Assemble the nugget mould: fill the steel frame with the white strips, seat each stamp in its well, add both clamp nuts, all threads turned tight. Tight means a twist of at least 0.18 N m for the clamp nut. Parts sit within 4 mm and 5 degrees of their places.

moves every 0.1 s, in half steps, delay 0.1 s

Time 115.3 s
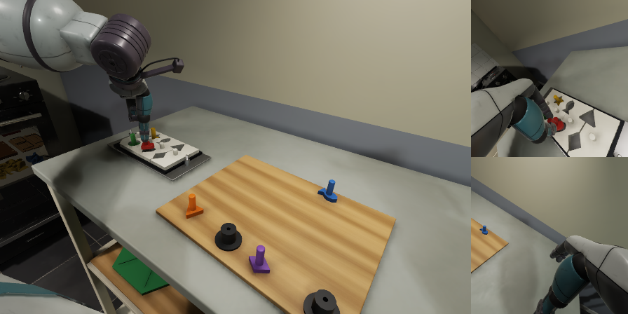C530 R598528272500600500559500580119t521486652i530630654m506630655e584566186 L442567397499600499545499411001t522458653i524429654m509445578e341497373

hold
L500502500
L502504500
L500506500
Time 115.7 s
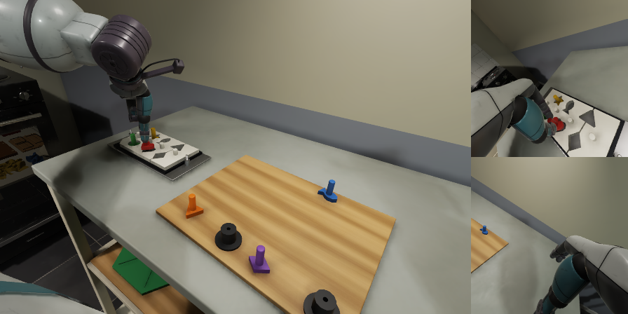C530 R598528272500600500559500581119t521486652i530630654m506630655e584566186 L442567397499600499545499411001t522458653i524429654m509445578e341497373

L500508500
L500510500
L500512500
L500512500
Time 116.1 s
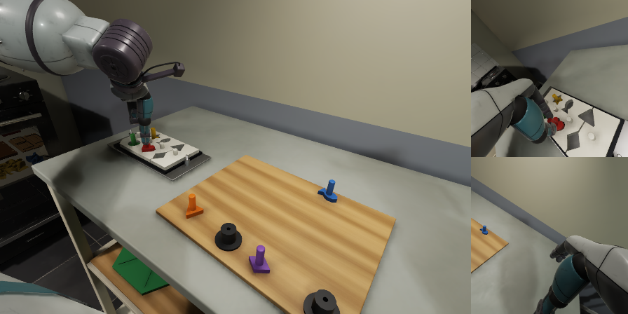C530 R598528272500600500559500580119t521486652i530630654m506630655e584566186 L442569397499600499545499411001t522458653i524429654m509445578e342498374

L500514500t501493498i501505499
L500512500
L500510500
L500508500500502498500
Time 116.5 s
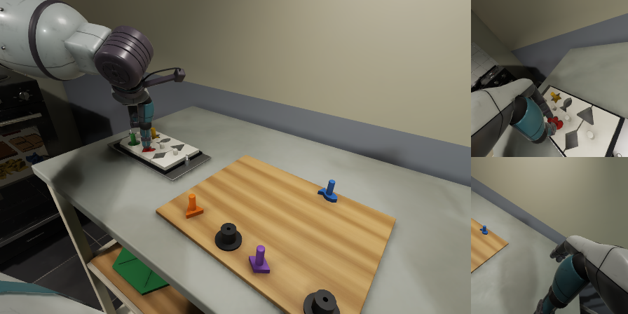C530 R598528272500600500559500581119t521486652i530630654m506630655e584566186 L442571397499600499545499411000t522457652i525428655m509445578e342500374

L500508500
hold
hold
hold
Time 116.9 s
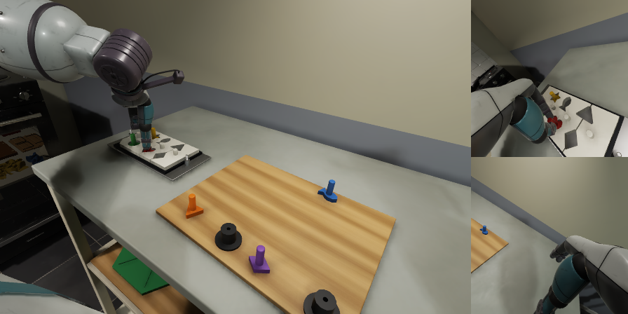C530 R598528272500600500559500580119t521486652i530630654m506630655e584566186 L442572397500600499544499410001t521457652i524428655m509445578e341500374

Lt500497499i500503499
Lt501500500i500501500
Lt500501500i500499500
Li500499500
Lt500501500i500499500
Lt500501500i500498500
Lt500505500i499494500m500500501
Lt500506500i499493500m500500502
Li499494500m500501509
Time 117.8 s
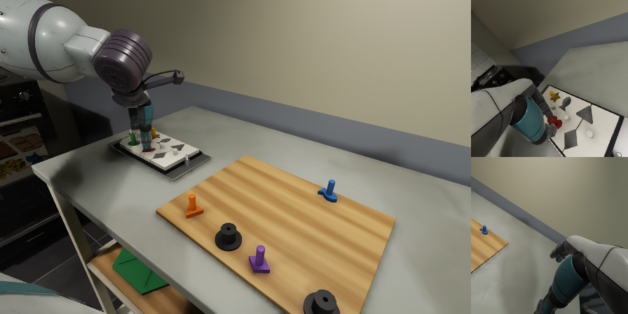C530 R598528272500600500559500580119t521486652i530630654m506630655e584566186 L442572397500600499544499410007t521462653i524423655m509445579e341500374

Lt500502501m500501506
L500494500m500503506
L500484500m500502505
L500468500
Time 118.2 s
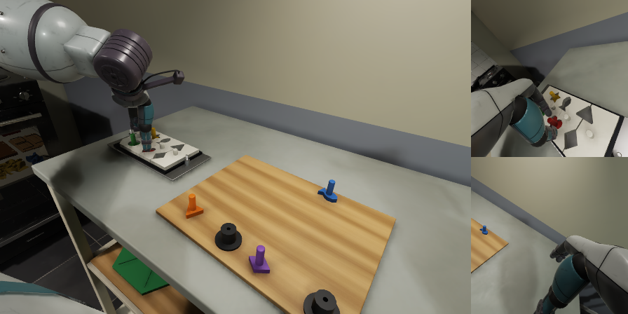C530 R598528272500600500559500580119t521486652i530630654m506630655e584566186 L442572397500600499544499410011t521465653i523419655m509447587e341500374

L500450500e499468490
L512448485500508500500m499499502e507466491
L531466457500522500500
L545486436500532502500m500499502
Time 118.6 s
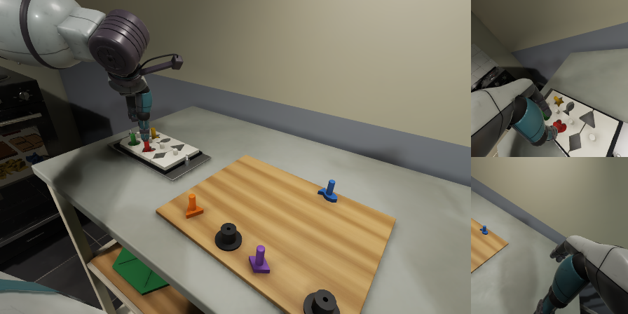C530 R598528272500600500559500581119t521486652i530630654m506630655e584566186 L444563395500600499541499409011t521465653i523419655m509447591e341495373

L551494429500536500500m500499502
L553496429500536500500e528486505
L551500429500536500500m500499501e530486505
L551500429498538498500e528492505
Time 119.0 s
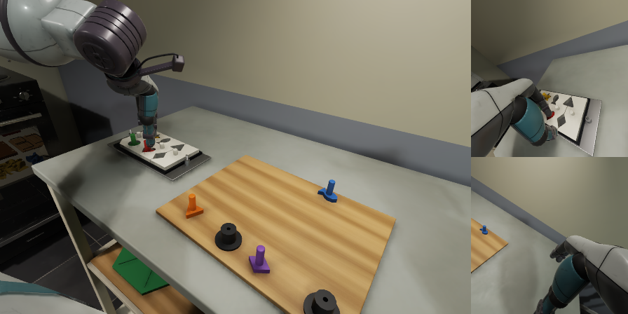C530 R598528272500600500559500581119t521486652i530630654m506630655e584566186 L454561380499600500517500401012t521465653i523419655m508446593e348492374

L551500429498538498500e529498507
L551500429498538498500e534494505
L551500429498536498500
L552500427500536498500
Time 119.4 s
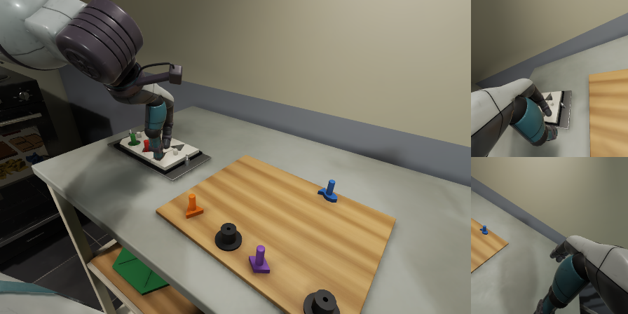C530 R598528272500600500559500580119t521486652i530630654m506630655e584566186 L464562366499600500490500401012t521465653i523419655m509446593e355491375

L549502429500536498500
L549504429498538500500e542496506
L549504433498536500500
L544506438498532498500
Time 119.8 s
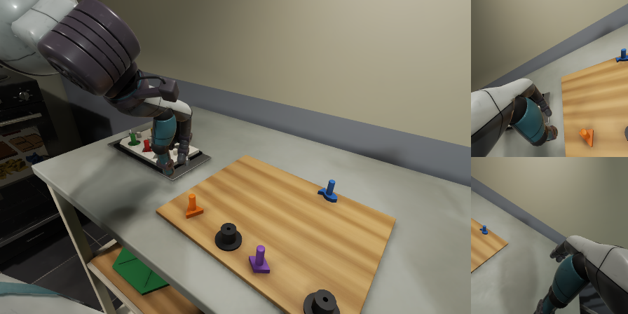C530 R598528272500600500559500580119t521486652i530630654m506630655e584565186 L475562351499600500464500407012t521465653i523419655m509446593e365490376

L537510448498526498500
L526512464498520498500
L516514480498512498500
L507512491
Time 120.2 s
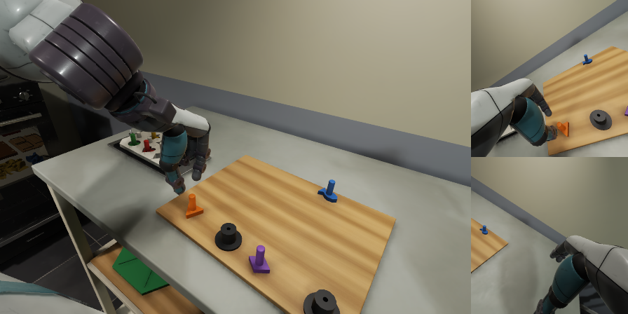C530 R598528272500600500559500580119t521486652i530630654m506630655e584566186 L482564341500600500449500414012t521465653i523419655m509446593e371492378

hold
hold
L500500500500502500500
hold
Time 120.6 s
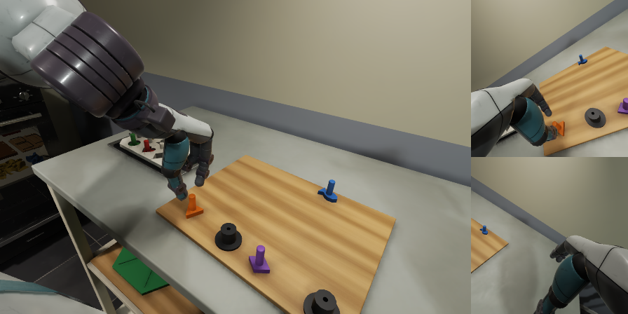C530 R598528272500600500559500581119t521486652i530630654m506630655e584566186 L482565340500600500448500415012t521465653i523419655m509446593e371493378

L500500500500500500500
L500502500
L500506500
L500514498e504500500
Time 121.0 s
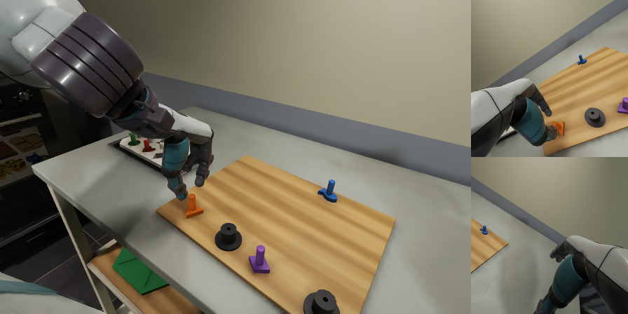C530 R598528272500600500559500580119t521486652i530630654m506630655e584566186 L482566340500600500448500415012t521465653i523419655m509446593e371493378

L500518498
L500520498
L500520500
L500518500
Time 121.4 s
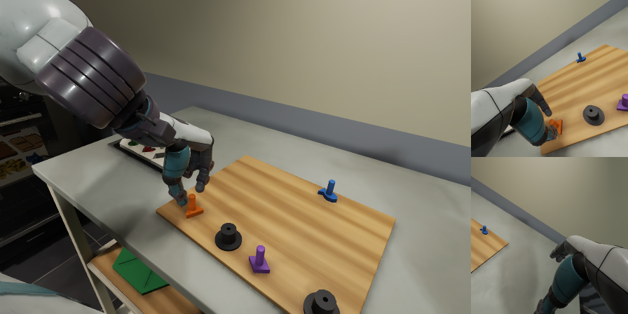C530 R598528272500600500559500580119t521486652i530630654m506630655e584566186 L482570340500600500448500415012t521465653i523419655m509446593e372495379

L500512500
L498508500
hold
hold
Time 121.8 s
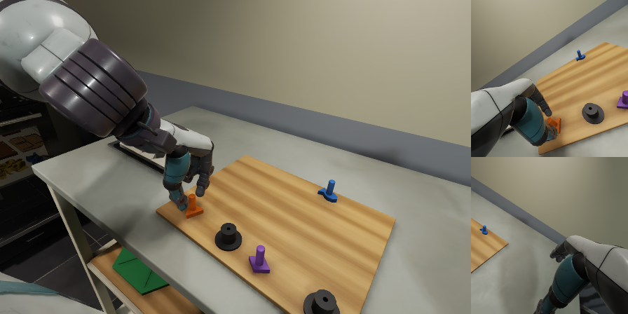C530 R598528272500600500559500581119t521486652i530630654m506630655e584566186 L482571340500600500448500415012t521465653i523419655m509446593e372496379

hold
Lt500495500i500503500
Lt500494500i500505500
Lt500494500
Lt500495500i501505500
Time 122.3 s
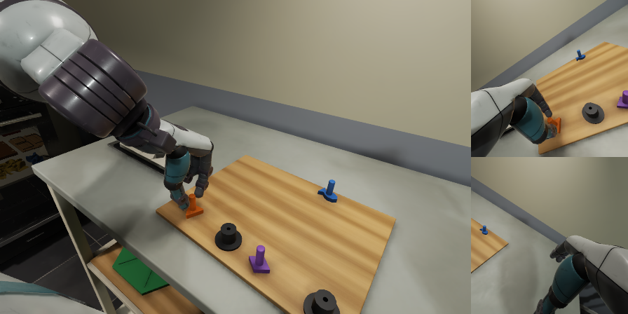C530 R598528272500600500559500580119t521486652i530630654m506630655e584566186 L482571340500600500448500415005t521460654i523423655m509446593e372496379

Lt500495500i501505500
Lt500495500i501505500
Lt500499500i500501500
Lt500496498i500504498m500500499
Lt501493497i501507497m500501496
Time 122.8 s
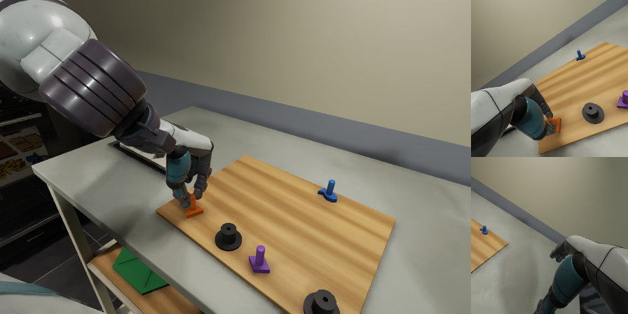C530 R598528272500600500559500580119t521486652i530630654m506630655e584566186 L482571340500600500448500415000t521456654i524426655m509446593e372496379

Lt501491497i501508497
Lt501492498i501507498m500500496
Lm500500496
Lm500500496
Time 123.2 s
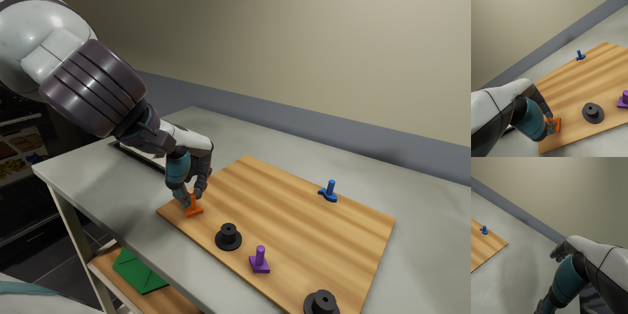C530 R598528272500600500559500580119t521486652i530630654m506630655e584566186 L482571340500600500448500415000t522455653i524427654m509446588e372496379

Lm500500496
hold
L500496500m500500496
L500486502
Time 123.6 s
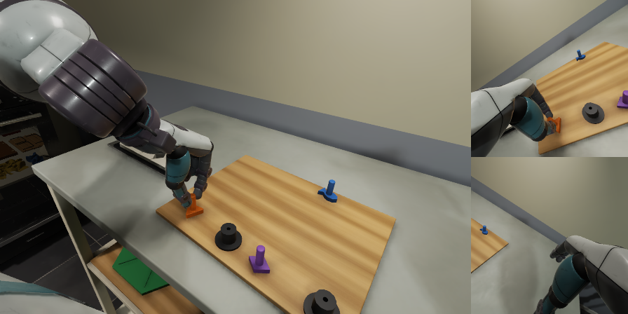C530 R598528272500600500559500580119t521486652i530630654m506630655e584566186 L482571340500600500448500415000t522455653i524427654m509446583e372496379

L497476512500494500500m500500496
L491468527500486500500
L485466549500478500500m500499498e473478491
L479472566502470500500e471478491
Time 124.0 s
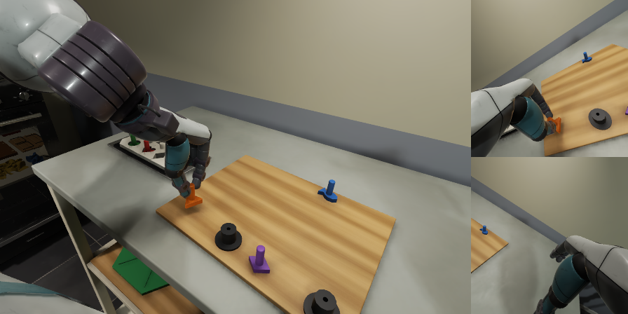C530 R598528272500600500559500580119t521486652i530630654m506630655e584566186 L481565345500600500455500411000t522455653i524427654m509446579e369493378

L474480578502466500500e471490493
L472488580502464500500e474498495
L471492584502462500500e478498496
L473496584502462500500e484498496
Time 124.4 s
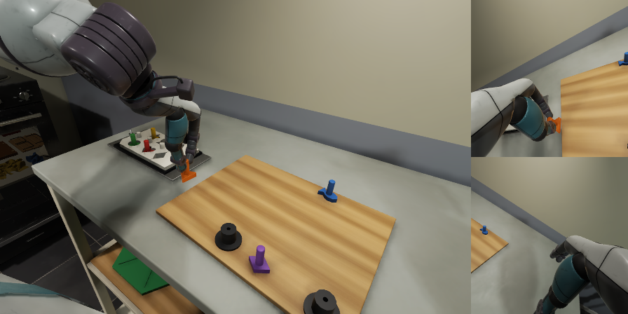C530 R598528272500600500559500581119t521486652i530630654m506630655e584566186 L475562362501600500479500402000t522455653i524427654m509445579e363492377

L474498582502462502500e488500499
L474500582502462502500e492500499
L473500584502462502500e496502500
L471502584504462500500e498504500
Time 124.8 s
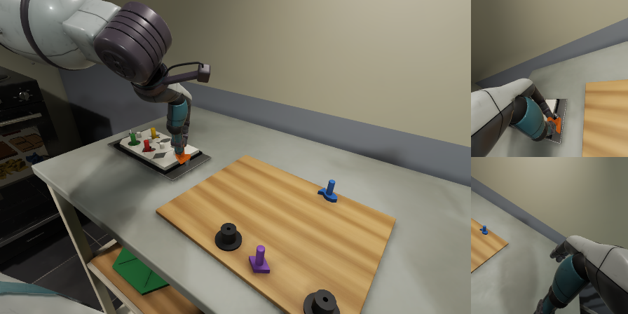C530 R598528272500600500559500580119t521486652i530630654m506630655e584566186 L470562379500600500506500400000t522455653i524427654m509445579e360492376

L472506582504462500500e500508502
L474506580502464500500e502508502
L477508572502468502500
L480512560502472502500
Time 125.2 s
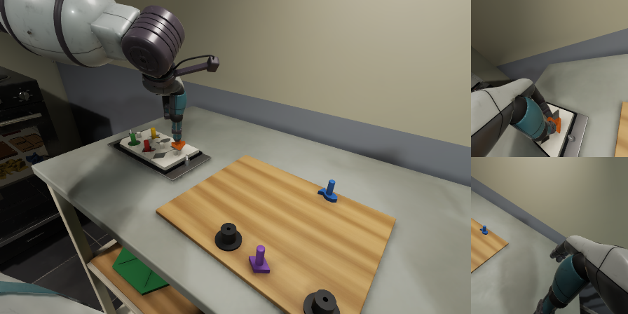C530 R598528272500600500559500581119t521486652i530630654m506630655e584566186 L464563395499600501531501405000t522455653i524427654m509445579e359494377

L488518543502480500500
L494522521502490500500
L497518506
hold
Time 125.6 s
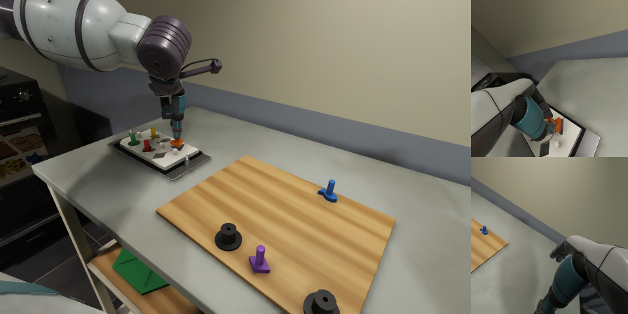C530 R598528272500600500559500581119t521486652i530630654m506630655e584566186 L462567401499600501540502408000t522455653i524427654m509445579e360497378

hold
hold
L500502500502502500500
L500502500502504498500
